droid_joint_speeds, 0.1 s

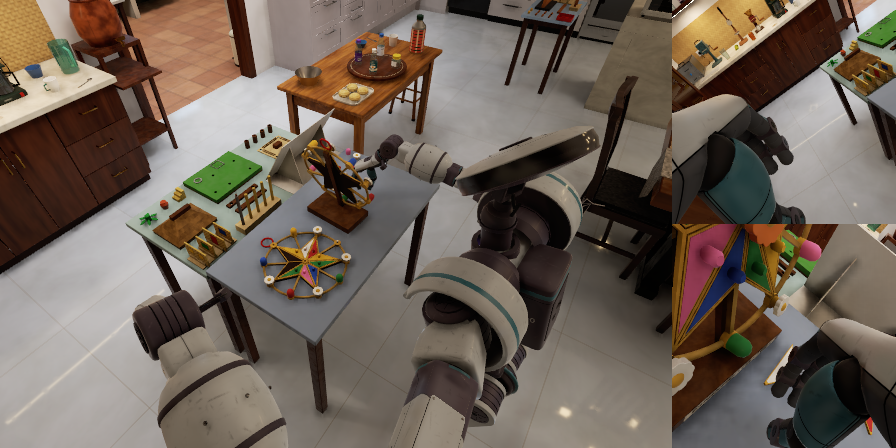R joints 37 48 -18 82 57 -63 -9, 732 -498 887, -5 0 -100, 97 24 -5, 24, tips 21 36 153, 34 80 155, 9 80 154. L joints 77 108 -47 118 96 -66 15, 464 582 1333, 4 1 -100, -100 0 -4, 50, tips 21 -23 153, 34 -93 155, 9 -93 155. Torso joints 549. Base. Camera -61 690 2085, 44 -54 -71, -79 -62 -2

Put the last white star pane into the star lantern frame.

[0.44, -0.35, -0.15, -0.66, -0.02, 0.24, -0.48, 0.80, 0.000, 0.000, 0.000, 0.000, 0.000, 0.000, 0.000, 0.000, 0.000, 0.00, 0.00, 0.00, 0.00, 0.00, 0.00, 0.00, 0.58, 0.000, 0.000, 0.000, 0.000, 0.000, 0.000, 0.000, 0.000, 0.000, 0.000, 0.000, 0.000, 0.00]
